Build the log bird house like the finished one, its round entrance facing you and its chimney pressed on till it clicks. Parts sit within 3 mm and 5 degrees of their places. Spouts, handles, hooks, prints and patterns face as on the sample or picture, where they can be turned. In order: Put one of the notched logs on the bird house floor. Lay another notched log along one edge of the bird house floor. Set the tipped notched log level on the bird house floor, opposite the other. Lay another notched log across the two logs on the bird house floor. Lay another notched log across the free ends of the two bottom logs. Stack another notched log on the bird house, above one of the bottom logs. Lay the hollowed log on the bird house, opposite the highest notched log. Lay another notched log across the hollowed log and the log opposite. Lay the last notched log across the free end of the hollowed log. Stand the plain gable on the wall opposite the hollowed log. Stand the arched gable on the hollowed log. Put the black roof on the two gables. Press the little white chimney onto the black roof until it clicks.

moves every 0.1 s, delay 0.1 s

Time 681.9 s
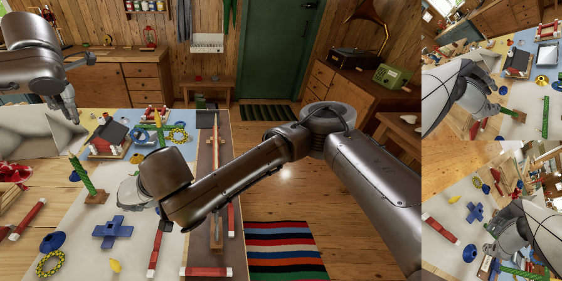C538 R457614323509591540400509502027t515529634i526572635m506573635r489544571e562559331 L402571367501600496569497428027t515471634i526428636m507427635r489456571e361525282 E500538

hold
hold
hold
hold
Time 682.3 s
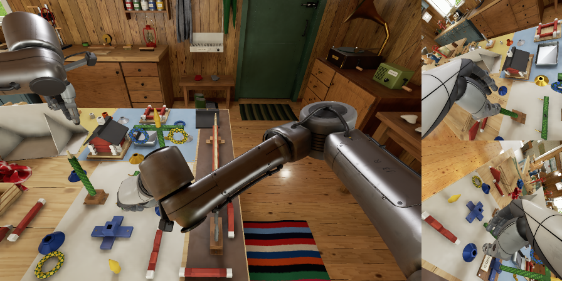C538 R457614323508592539400508502027t515529634i526572635m506573635r489544571e562558330 L402571366500600496569497428027t515471634i526428636m507427635r489456571e361525281 E500538

R501508495 L493504496499497500500
R501517489 L484511492498494501500
R500527483 L475517488498491502500
R500535479 L468521485497488502500
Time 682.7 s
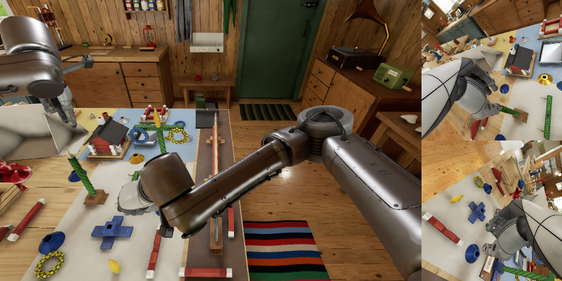C538 R457618321508592539400508502027t515529634i526572635m506573635r489544571e561562330 L398574365500600494573496431027t515471634i526428636m507427635r489456571e360526280 E500538

R500539477 L464524483496487501500
R500540476 L465526484496487501500
R501539479500499500500 L465528484496487502500
R501536483e497528491 L467530485496488502500
